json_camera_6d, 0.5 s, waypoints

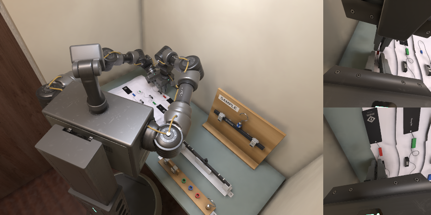R 20 -114 1343, -3 64 77, -76 48 -44, 5. L 2 -124 1365, 51 86 5, -76 48 -44, 14. Base. Camera 1005, 3 -64 -77
{"right": {"position": [0.020, -0.114, 1.343], "rotation": [0.651, 0.596, -0.471, -0.759, 0.483, -0.438], "gripper": 0.005}, "left": {"position": [0.002, -0.124, 1.365], "rotation": [0.398, -0.183, -0.899, -0.760, 0.484, -0.435], "gripper": 0.014}, "base": [0.000, 0.000, 0.000]}

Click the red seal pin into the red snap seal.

{"right": {"position": [0.020, -0.114, 1.344], "rotation": [0.651, 0.596, -0.470, -0.758, 0.485, -0.436], "gripper": 0.000}, "left": {"position": [0.002, -0.124, 1.365], "rotation": [0.399, -0.183, -0.899, -0.759, 0.484, -0.435], "gripper": 0.000}, "base": [0.000, 0.000, 0.000]}
